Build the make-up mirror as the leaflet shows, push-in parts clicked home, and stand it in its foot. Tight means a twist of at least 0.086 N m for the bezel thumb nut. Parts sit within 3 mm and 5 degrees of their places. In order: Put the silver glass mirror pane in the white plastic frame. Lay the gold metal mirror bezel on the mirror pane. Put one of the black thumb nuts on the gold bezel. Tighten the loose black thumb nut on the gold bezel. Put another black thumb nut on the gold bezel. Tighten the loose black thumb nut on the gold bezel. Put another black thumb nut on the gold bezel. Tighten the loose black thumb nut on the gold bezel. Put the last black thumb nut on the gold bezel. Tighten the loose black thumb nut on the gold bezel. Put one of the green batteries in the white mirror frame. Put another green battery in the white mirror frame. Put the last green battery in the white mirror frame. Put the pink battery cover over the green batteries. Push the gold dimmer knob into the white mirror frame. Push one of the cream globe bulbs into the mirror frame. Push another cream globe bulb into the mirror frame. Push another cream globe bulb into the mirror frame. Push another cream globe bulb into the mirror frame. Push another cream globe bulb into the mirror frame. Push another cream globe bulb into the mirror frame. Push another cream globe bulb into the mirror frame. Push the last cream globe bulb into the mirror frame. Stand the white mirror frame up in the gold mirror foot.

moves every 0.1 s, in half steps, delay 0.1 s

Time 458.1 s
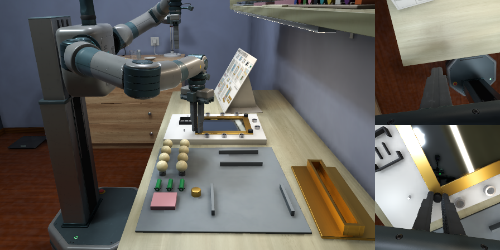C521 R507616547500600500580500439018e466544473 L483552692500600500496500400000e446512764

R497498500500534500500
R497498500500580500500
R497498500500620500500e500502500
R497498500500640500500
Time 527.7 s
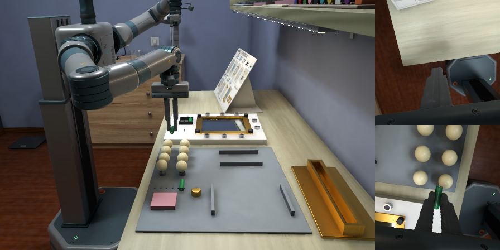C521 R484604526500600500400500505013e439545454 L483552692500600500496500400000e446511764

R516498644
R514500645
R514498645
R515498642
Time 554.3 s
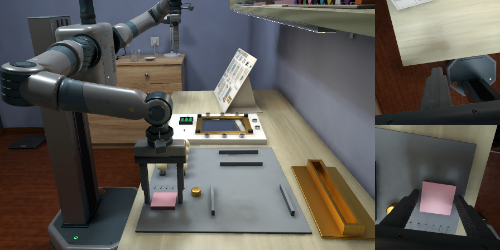C521 R481622436500600500400500504079e398539444 L483552692500600500496500400000e446512764

R500498503500500500460
R498498501500500500490
R498498501499500498490
R498498501499500498490
hold
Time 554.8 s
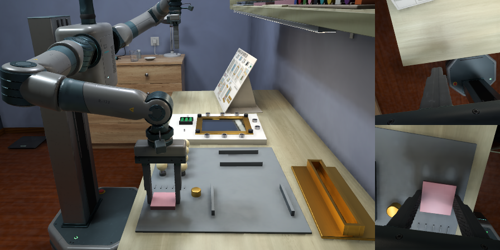C521 R482622436500600500400500504065e398539444 L483552692500600500496500400000e446512764

R498498501500500500500
hold
hold
hold
hold
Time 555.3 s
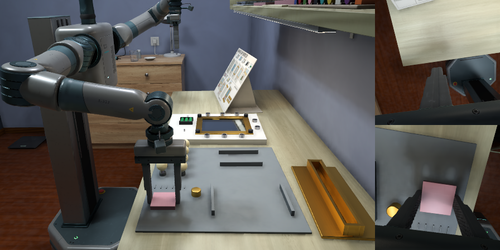C521 R482622436500600500400500504065e398539444 L483552692500600500496500400000e446512764

R498468501
R498438504
R500406520
R501398542
R506420578
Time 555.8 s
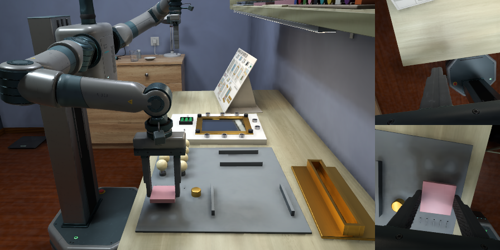C521 R482615437500600500400500504065e397538444 L483552692500600500496500400000e446512764

R508452610
R511480630
R511492640
R512496642e542508503 Le500500500
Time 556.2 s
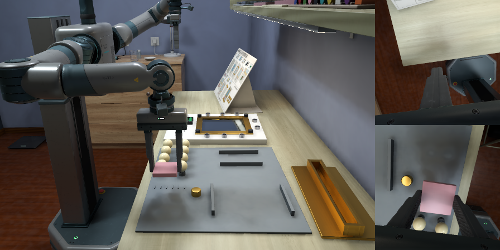C521 R483605452500600500400500504065e398537444 L483552692500600500496500400000e446512764

R510498643503502500500
R510498643
R512498644
R512498642
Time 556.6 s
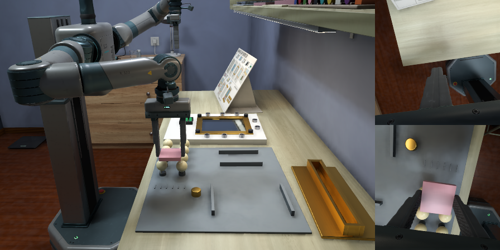C521 R485604475500600500400500505065e405539445 L483552692500600500496500400000e446511764

R512498642500500500500
R512498642
R512498642
R512498642e613520537
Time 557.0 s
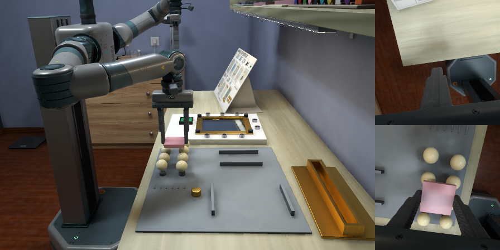C521 R487604498500600500400500505065e419542447 L483552692500600500496500400000e446511764

R511498640e615520543
R511498640e620518552
R511496640e627516564
R511498640500502500500
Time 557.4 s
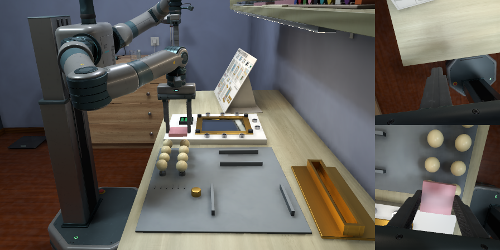C521 R490604521500600500400500505065e438546454 L483552692500600500496500400000e446511764

R511498640
R512498642
R511498640
R511498640
